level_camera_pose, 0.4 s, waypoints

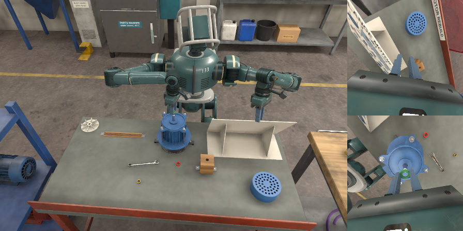R -13 809 877, 0 100 0, -38 0 -93, 25. L 391 751 754, 4 96 -27, -69 -17 -71, 19. Base. Camera 1839, -1 69 72, 100 1 0
R497702469500600500462500407025 L598688438504596473431483429019 B500500500

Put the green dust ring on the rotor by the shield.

R497704469500600500462500407014
